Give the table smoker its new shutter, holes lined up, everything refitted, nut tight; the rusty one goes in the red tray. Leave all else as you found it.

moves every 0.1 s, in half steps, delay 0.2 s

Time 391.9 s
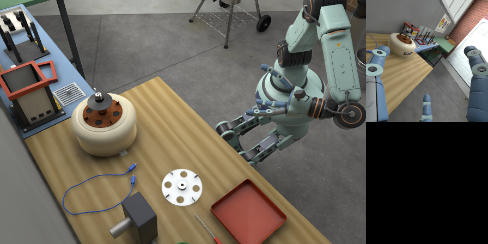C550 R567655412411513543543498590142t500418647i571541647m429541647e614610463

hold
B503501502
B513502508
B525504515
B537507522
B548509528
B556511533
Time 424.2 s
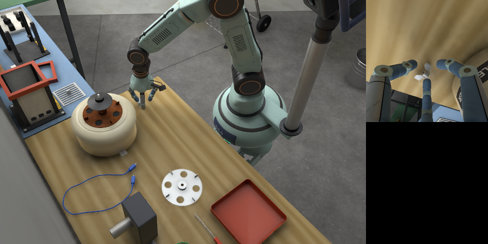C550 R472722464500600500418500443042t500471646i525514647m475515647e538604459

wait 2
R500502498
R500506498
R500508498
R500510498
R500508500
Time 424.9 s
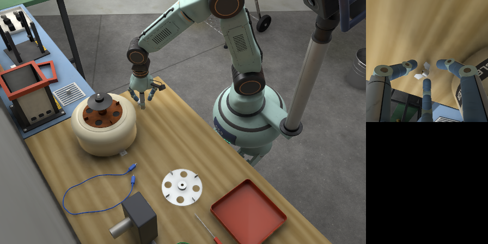C550 R472722464500600500418500443042t500471646i525514647m475515647e538604459

R500506500
hold
R500502500
R500502500
R500504500
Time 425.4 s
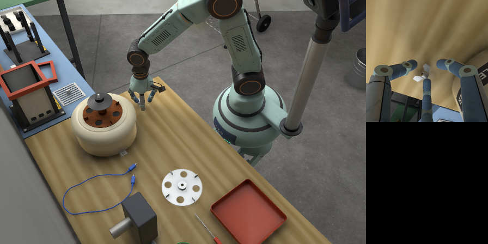C550 R472724463500600500418500443042t500471646i525514647m475515647e537605459

R500504500
R500500500
hold
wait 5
R498500500
R496502499
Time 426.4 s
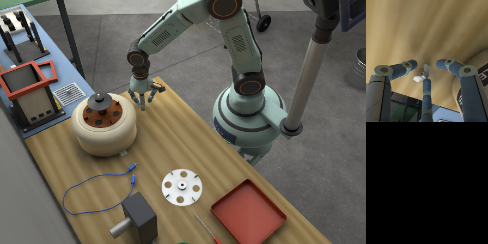C550 R472724463500600500418500443042t500471646i525514647m475514647e537605459

R495502497
R495502497
R493502497
R493502497
R493504497
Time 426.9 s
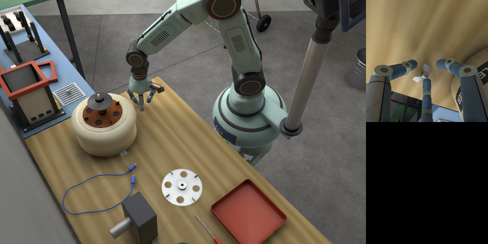C550 R470724463500600500418499443042t500471646i525514647m475514646e536605459

hold
hold
hold
hold
R500494502500502502500t500504500i496498500m503498500
R499486504497504505500
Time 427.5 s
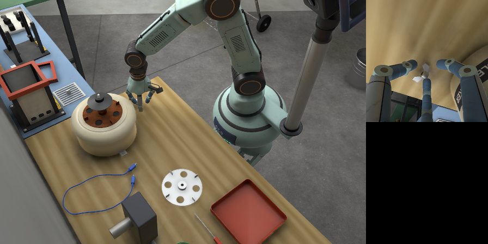C550 R469725463499600500418499443042t500471646i525514647m476514646e535606459

R498486509491510514500i496498500m504498500
R494492513486516521500t500504500i496498500m504498500
R493496516487518525500t500504500
R493496516487518525500t500503499i496497498m504498498
R494496513488516523500t500513495i483490492m517490492
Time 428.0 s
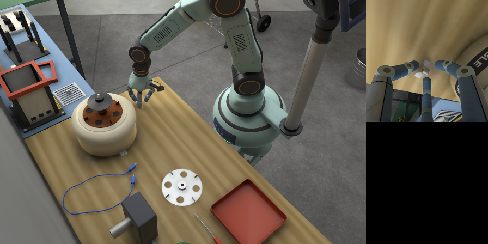C550 R468722464490599494415488449033t500475646i521512647m479512646e540603460

R496498511491512516500t500505498i492496497m507496497
R497500505496506509500t500512495i484491492m515491492
Rt500493504i509505505m491505505
Rt500493504
hold
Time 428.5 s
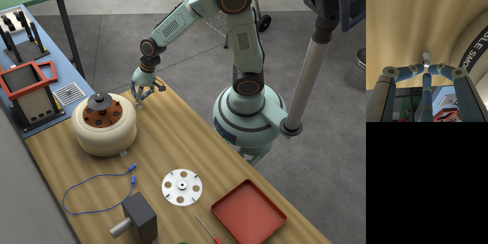C550 R467722467472595487413469462007t500486643i508505642m491505641e545602461

Rt500496501i506504502
hold
R500500500500498500500i501501500m499501500
R498502500
R498502498
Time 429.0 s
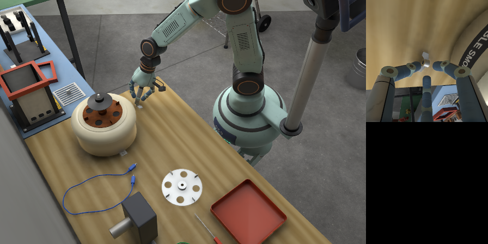C550 R466721467472595488413469462027t500478647i519511647m482510647e545602461

hold
hold
hold
R498506500
R496512499
R495516497
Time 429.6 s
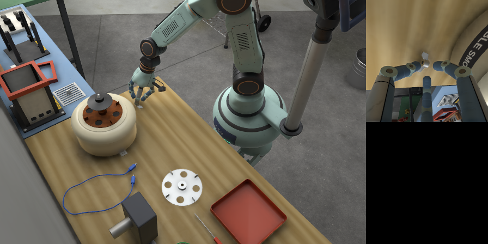C550 R466722467472595487413469461028t500478647i519511647m481511647e544602461

R495518497
R496518499
R496514499
R498508498
hold
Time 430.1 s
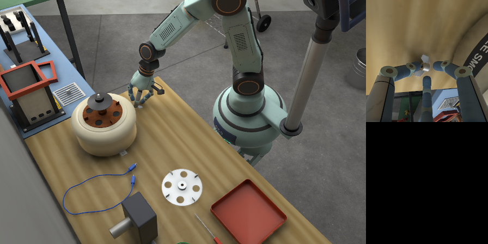C550 R465726466472595487413469461028t500478647i519511647m481511647e541603461

hold
Rt500505500i495497500m504498500
hold
R500502500t500505500m504498500
Rt500505500i495497500m504497500
Rt500505500i495497500m504497500
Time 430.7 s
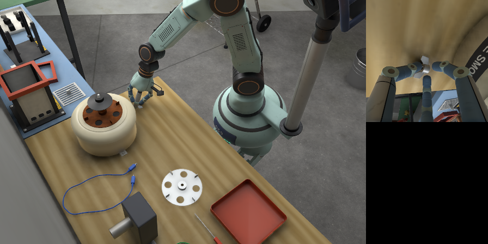C550 R465727466472595487413469461022t500481647i516509647m483510647e540603461

Rt500505500i495497500m504497500
Rt500501499i498499499m502499499
Rt500504497i494496496m506497496
Rt500506496i491494494m509495494
Ri491495495
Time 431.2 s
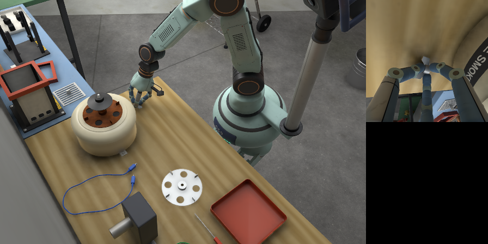C550 R465727466472595487413469461013t500486647i512507648m487508647e540603461

Ri493496496m508495496
R500496502
R502494502
R505494503
R507496505
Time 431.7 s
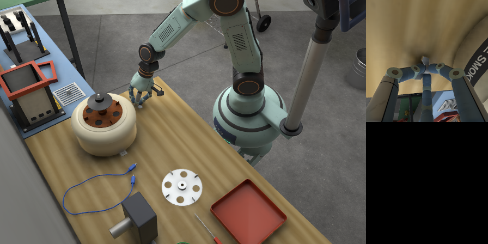C550 R465727466472595487413469461010t500487646i510506646m488507646e540603461

hold
hold
hold
R502498500501502494500
R502496502504504489500
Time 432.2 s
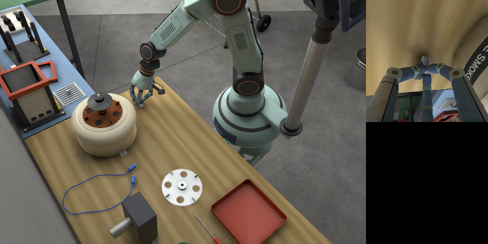C550 R466726467472595487413469461010t500487646i510506646m488507646e541603461

R505498505507506484500
R507498507508508478500
R507498507507510474500
R508498509509512472500
R510500508508512470500
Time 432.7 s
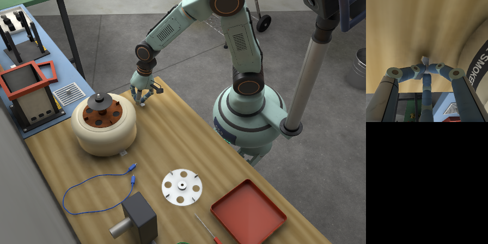C550 R467725468483598492409481464010t500487646i510506646m488507646e539604461

R510500508508512468500
R510502508508512468500
R508502511506512470500
R508502511504512471500t500505498m507494496
R510502510504512469500
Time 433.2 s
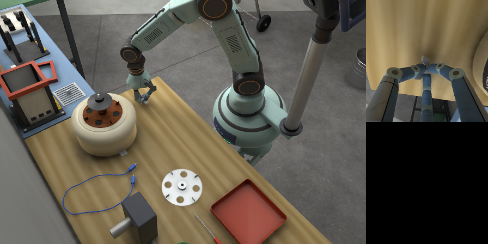C550 R471725471511599500404510474010t500487646i510506646m488507646e530608461

R510504508504512469500
R510506508504512469500
R510506510502512469500
R510506510502512469500
R508506509500512471500
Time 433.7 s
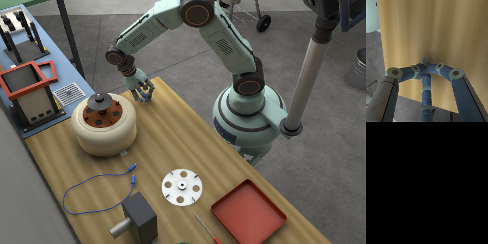C550 R474726473538592501409538486010t500487646i510506646m488506646e518615463

R507506507501510473500
R507504507500508480500
R505502505499504486500
hold
R500500500500502498500i495497498
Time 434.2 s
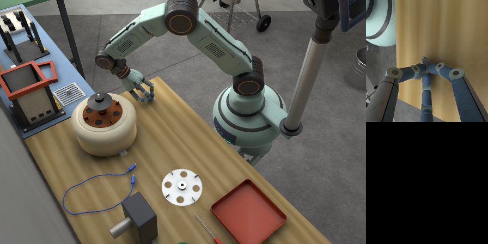C550 R477727475560580497420560495009t500487646i510506646m488506646e507625466

R500500500
R500500500500500500500
hold
R500502500
R500504500
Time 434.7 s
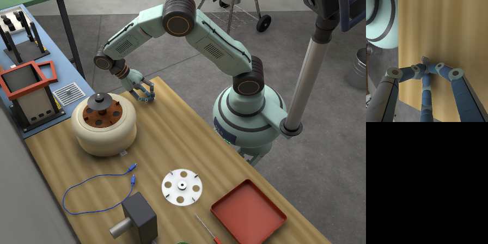C550 R477727476563578496422563496009t500487646i510506646m488506646e506626466

R500506500
R500506500
R500504500
R500504500
R500504500
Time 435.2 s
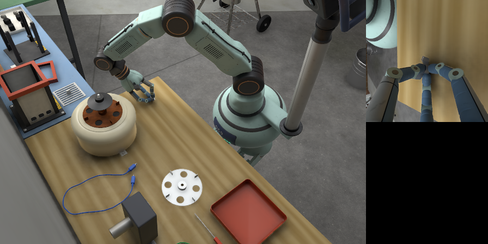C550 R477728476563578496422563496009t500487646i510506646m488506646e506626466

R500500500
hold
hold
Rt499506497i496496497
hold
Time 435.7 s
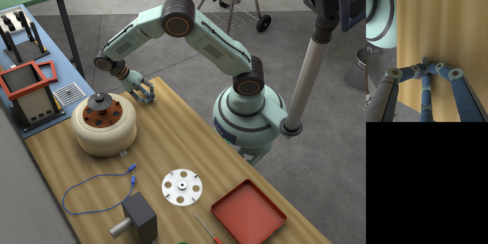C550 R477728476563578496422563496009t500486646i509505646m488506646e505627466

hold
R502498500t500504498i497498498m505497497
Rt500501500i499499500m502499500
R500498500t500499500i501501500m499500500
R500498500t500496500i503502500m497501500
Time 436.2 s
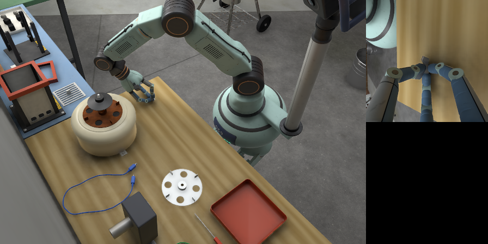C550 R477728476563578496422563496009t500487646i510505646m488506646e506626466

R500496500t500494500i506503500m495502500
Rt500483500i516509500m484509500
R500498500t500486500m487508500
R500498500m491506500
R500498500m495505501
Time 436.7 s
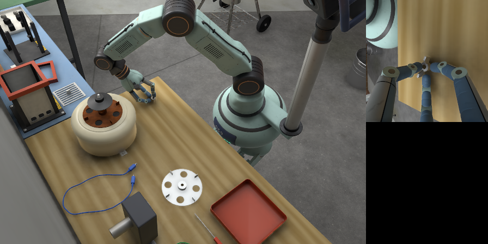C550 R477727476563578496422563496024t500478646i516509646m482509646e506626466

R498496500m496505501
R494488501m496505501
R490478500
R487462498499496504500m500500501
R489446498498492511500m501499500
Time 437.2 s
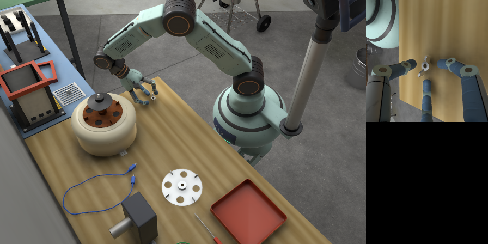C550 R477726476563578496422563496046t500469646i527515646m473516646e506626466

R493430497496486519500m502498500
R497422496495480525500
R499418494496478529500
R499416494496476529500
R499418494494476530500
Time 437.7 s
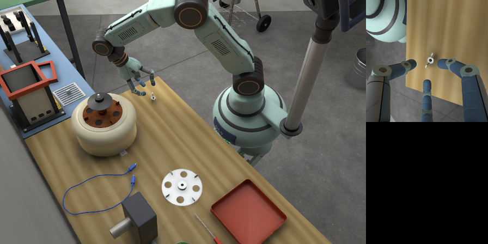C550 R474711475552585500415551486046t500469646i527515646m473516647e517616464

R499420494494478530500
R496420493495478527500
R494422489495476527500
R488428482493476528500
R483430475493474526500
